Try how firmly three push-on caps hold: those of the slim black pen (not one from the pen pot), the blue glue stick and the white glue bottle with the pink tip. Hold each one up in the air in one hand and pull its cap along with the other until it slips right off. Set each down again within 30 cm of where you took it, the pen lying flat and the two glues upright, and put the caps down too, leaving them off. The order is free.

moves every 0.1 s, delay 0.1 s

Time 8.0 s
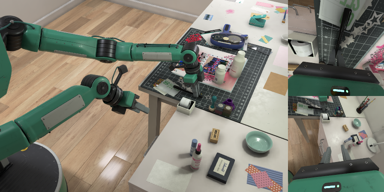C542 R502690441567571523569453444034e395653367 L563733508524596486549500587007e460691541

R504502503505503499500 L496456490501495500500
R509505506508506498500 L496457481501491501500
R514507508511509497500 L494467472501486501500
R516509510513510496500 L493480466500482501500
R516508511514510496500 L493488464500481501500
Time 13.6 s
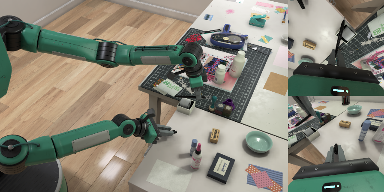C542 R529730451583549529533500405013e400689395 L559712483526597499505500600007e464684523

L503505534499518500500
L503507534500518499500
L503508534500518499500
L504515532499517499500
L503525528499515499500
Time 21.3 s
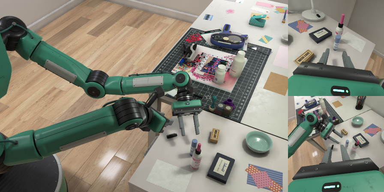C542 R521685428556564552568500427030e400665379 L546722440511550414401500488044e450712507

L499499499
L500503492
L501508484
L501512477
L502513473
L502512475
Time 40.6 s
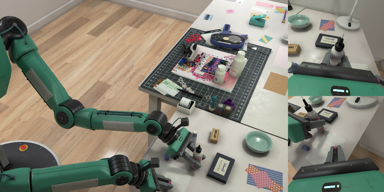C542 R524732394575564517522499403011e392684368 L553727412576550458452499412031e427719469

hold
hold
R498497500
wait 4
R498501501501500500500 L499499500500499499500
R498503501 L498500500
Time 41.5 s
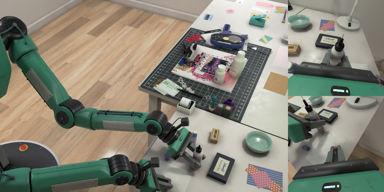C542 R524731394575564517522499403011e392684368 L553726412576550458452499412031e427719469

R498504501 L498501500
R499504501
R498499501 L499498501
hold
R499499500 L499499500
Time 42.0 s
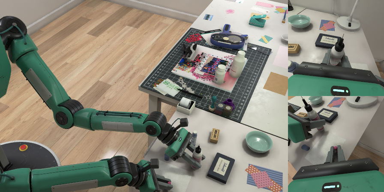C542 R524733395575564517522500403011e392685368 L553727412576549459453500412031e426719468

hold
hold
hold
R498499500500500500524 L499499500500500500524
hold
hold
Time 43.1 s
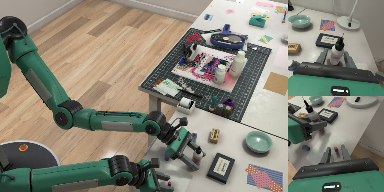C542 R524731395575564518523500403035e392684368 L551726413576550459453500412055e425720468

R489461499 L467469515
R486459497 L469464514e485509497
R485464497 L474464512
R486471497 L481467510
R488477498 L485472507500501500500
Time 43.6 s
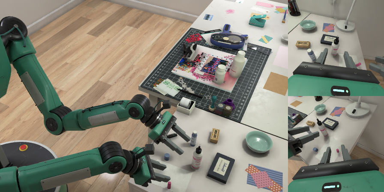C542 R519713393575564517522500403035e389675358 L537711421577549459453500412055e416726466

R491483499 L490479504
R494488500 L493486503
R497493500
L498497501
hold
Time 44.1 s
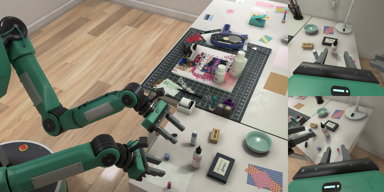C542 R516705392575564517522500403035e386671354 L532702423576550458452499412055e415725464

hold
hold
hold
R499500501
hold
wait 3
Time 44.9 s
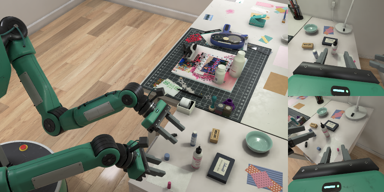C542 R516705393574564517523500403035e386671354 L532702423576550458452499412055e415725464

hold
hold
hold
hold
hold
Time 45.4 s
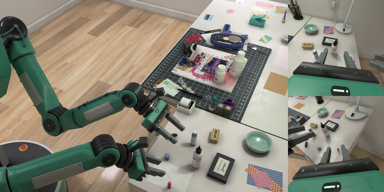C542 R516705393574564517523500403035e386671354 L532702423576550458452499412055e415725464

done
